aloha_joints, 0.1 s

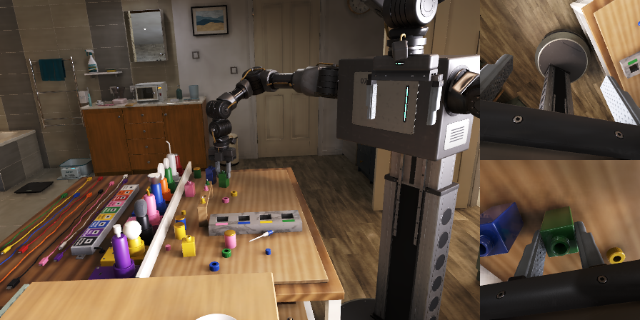R joints 101 83 -125 99 -66 -2 -112, 355 -601 65, 0 0 -100, -61 79 0, 35. L joints 153 31 -118 127 -64 46 -164, 380 220 433, 0 0 -100, 23 -97 0, 110. Torso joints 764. Base. Camera 1038 647 580, -50 -81 -30, -84 54 -5
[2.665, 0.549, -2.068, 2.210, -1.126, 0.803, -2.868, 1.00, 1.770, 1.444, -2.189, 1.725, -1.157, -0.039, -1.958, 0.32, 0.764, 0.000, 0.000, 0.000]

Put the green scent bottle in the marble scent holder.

[2.665, 0.549, -2.068, 2.210, -1.126, 0.803, -2.868, 1.00, 1.783, 1.448, -2.181, 1.733, -1.177, -0.039, -1.958, 0.00, 0.764, 0.000, 0.000, 0.000]
